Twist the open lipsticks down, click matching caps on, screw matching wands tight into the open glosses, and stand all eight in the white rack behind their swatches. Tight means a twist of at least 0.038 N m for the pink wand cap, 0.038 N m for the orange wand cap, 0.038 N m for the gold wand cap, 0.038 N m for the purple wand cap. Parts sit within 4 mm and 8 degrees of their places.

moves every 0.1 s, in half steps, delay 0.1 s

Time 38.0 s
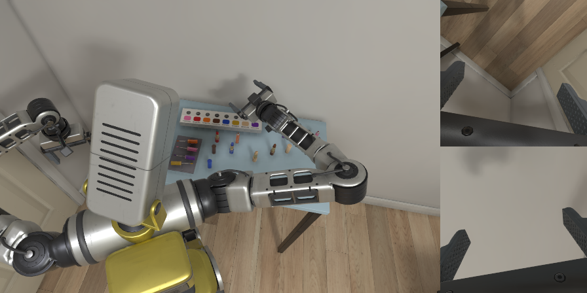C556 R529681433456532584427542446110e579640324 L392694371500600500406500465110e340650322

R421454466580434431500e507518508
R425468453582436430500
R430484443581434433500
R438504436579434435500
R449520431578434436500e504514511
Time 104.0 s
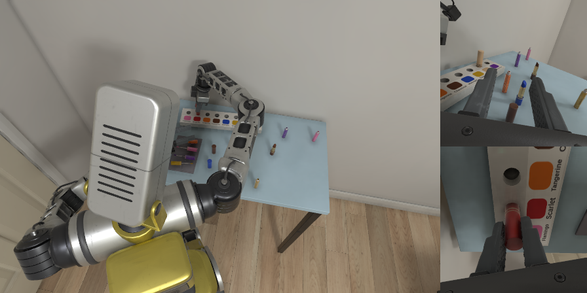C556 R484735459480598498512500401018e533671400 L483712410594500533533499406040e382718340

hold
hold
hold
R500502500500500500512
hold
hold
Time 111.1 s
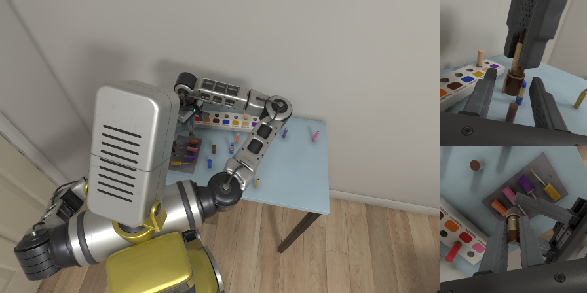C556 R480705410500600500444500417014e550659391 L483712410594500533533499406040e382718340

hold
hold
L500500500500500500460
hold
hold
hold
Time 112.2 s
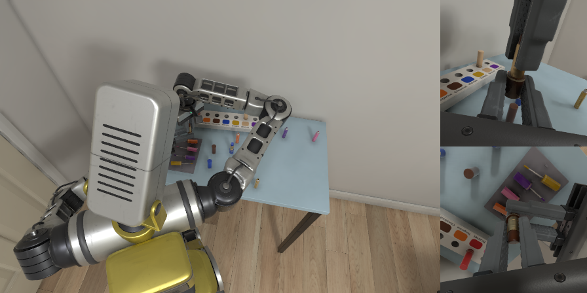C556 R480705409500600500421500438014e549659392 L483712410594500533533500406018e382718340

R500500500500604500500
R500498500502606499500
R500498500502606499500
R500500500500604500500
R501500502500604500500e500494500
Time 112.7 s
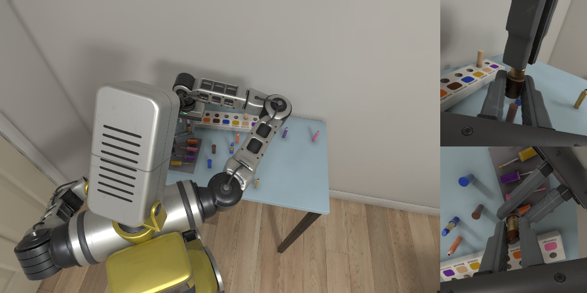C556 R480705409501600500402501520014e549658392 L483712410594500533533500406018e382718340

R500500500500606500500
R500500500502606499500
R500500500502606499500e499490498
R500498500500604500500
R500498500500604500500
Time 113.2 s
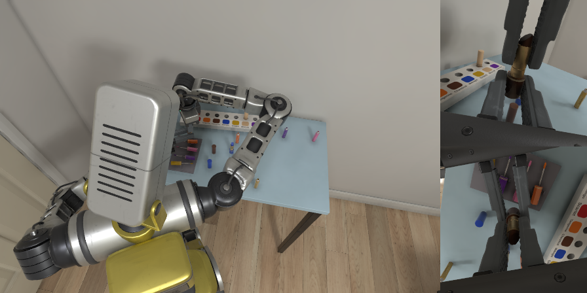C556 R480705409501600500461500592014e549656391 L483712410594500533533500406018e382718340

R500500500500606500500
R500500500500606500500
R500500500502604499500e499490498
R500500500502604499500
R500498500500606500500
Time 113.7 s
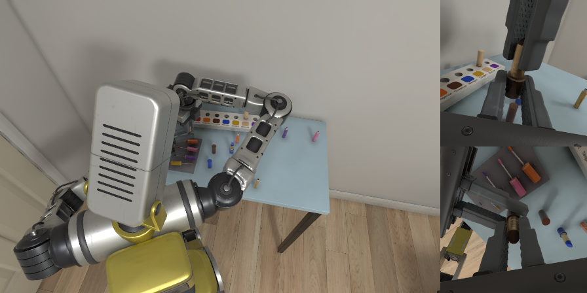C556 R480705410501600499562500579014e549655391 L483712410594500533533500406018e382718340

R501498502500606500500
R501500502500606500500e501492497
R500500500502606499500
R502498499502604499500
R500500500500604500500
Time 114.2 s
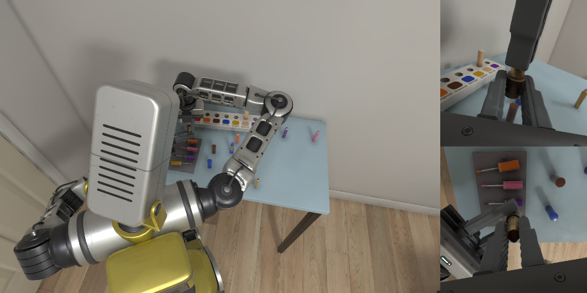C556 R480705410500600499600500493014e549653391 L483712411594500533533500406018e382718340

R500500500500606500500e499492498
R500500500500606500500
R500498500500604500500
R500500500500600500500e499492498
R500500500500572500500
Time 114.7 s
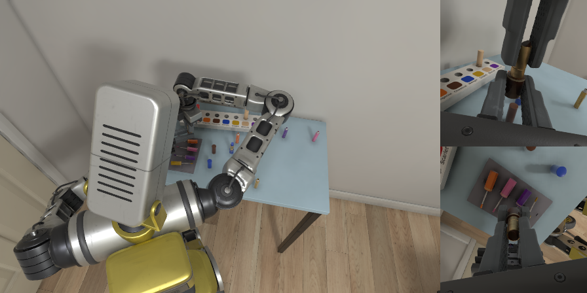C556 R480705409500600499552500414014e550652390 L483712410594500533533500406018e382718340

R500500500500540500510
R500500500500516500508
hold
hold
R500500500500492500500
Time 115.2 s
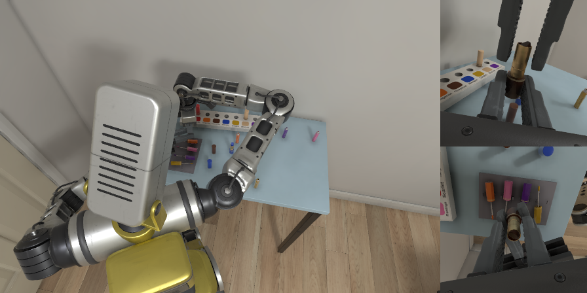C556 R480705410500600500517500402022e550651390 L483712410594500533533500406018e382718340

R500500500500460500500
R500500500500424500500
R500500500500404500500
R500500500498402501500e498500501
R500500500498402501500
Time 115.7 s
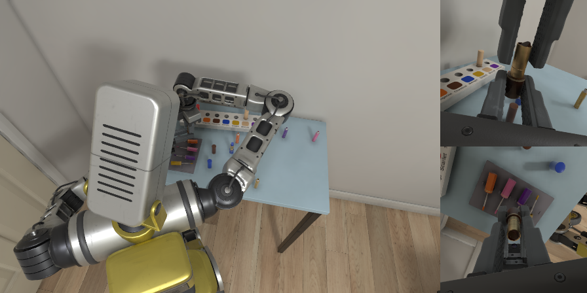C556 R480705410500600499560500420022e549652390 L483712410594500533533500406018e382718340

R500498500500400500500
R500500500500400500500
R500500500500402500500
R500500500500402500500
R500500500500402500500e500498500
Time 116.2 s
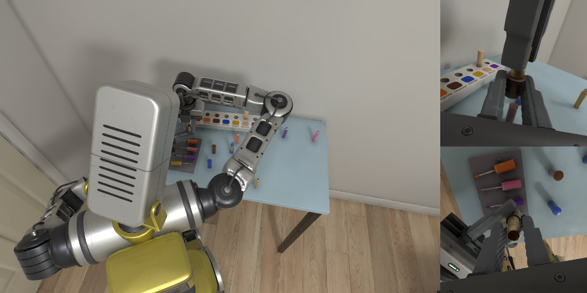C556 R480705410501600499600499498022e549654391 L483712410594500533533500406018e382718340

R500500500498400501500
R500500500498400501500
R500502500498402501500
R500500500500402500500
R500500500501402502500
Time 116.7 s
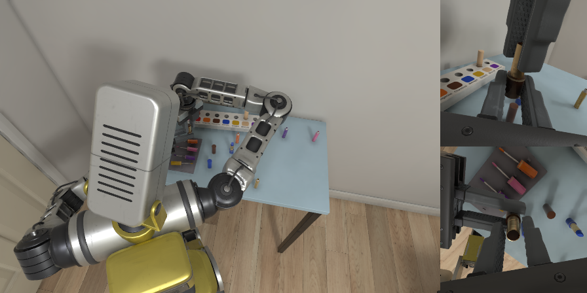C556 R480705410501600499563500578022e549655391 L483712410594500533533500406018e382718340

R500500500501408502500e502502499
R502500499500442500500
R500500500500478500500
hold
hold
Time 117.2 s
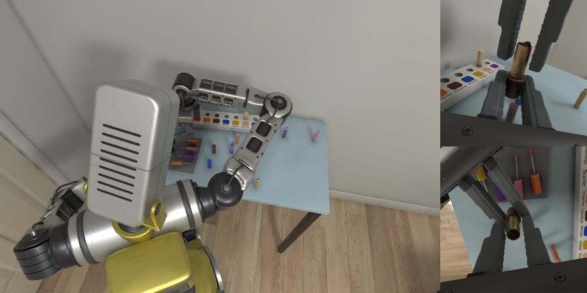C556 R480705409501600500505500600022e549656391 L483712410594500533533500406018e382718340

R500500500500500500489
hold
hold
hold
R500500500500508500500
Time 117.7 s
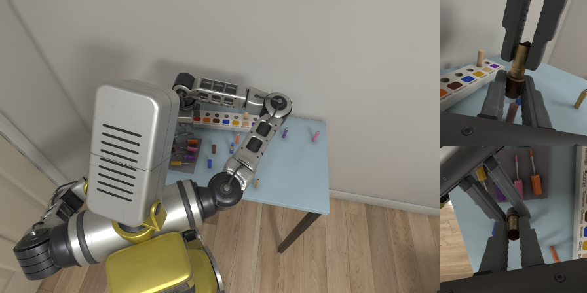C556 R480705410501600500505500600014e549656391 L483712410594500533533500406018e382718340

R500500500500542500500
R500500500500576500500
R500500500500594500500
R500500500500598500500e499492498
R500500500500600500500
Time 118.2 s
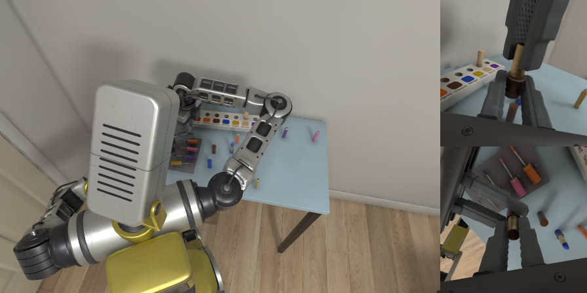C556 R480705409501600499557500582014e549656391 L483712410594500533533499406018e382718340

R500500500502600499500
R501500502501598497500
R501500502499598498500e499490498
R501500502500598500500
R500500500502598499500
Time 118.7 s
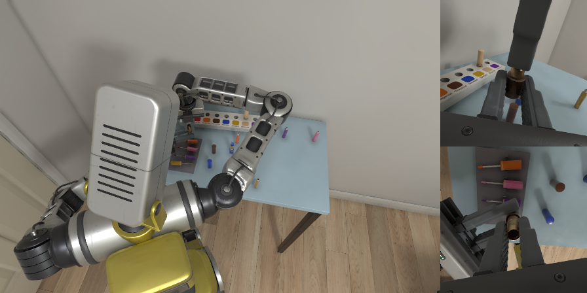C556 R480705410501600498600499505014e549654391 L483712411594500533533499406018e382718340

R500500500502600499500
R500500500502600499500
R501500502500598500500e501490497
R501500502500598500500
R500500500502600499500
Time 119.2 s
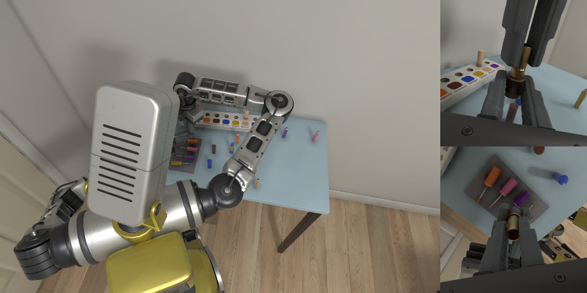C556 R480705410500600499566499424014e549652390 L483712411594500533533499406018e382718340

R500500500502592499500
R500500500500558500500
hold
R500500500500504500500
hold
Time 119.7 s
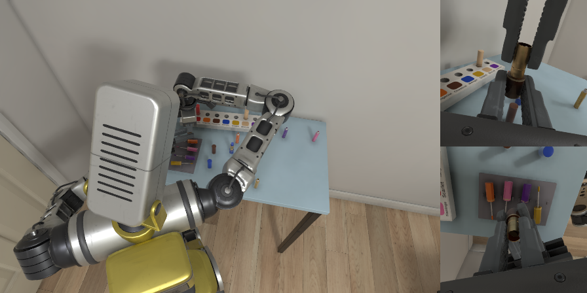C556 R480705410500600499518499402014e550651390 L483712410594500533533499406018e382718340

hold
R500500500500500500516
hold
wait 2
R500496500
R500476500500498500500
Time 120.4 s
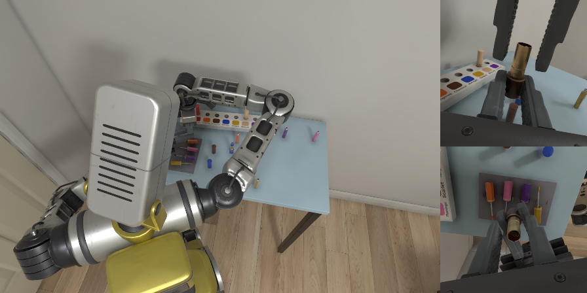C556 R480705410500600500518500402030e550651390 L483712410594500533533500406018e382718340

R506462500500492500500
R537496502500476500500
R570544506500462500500
R589584508500458500500e569544454
R587602507500460500500
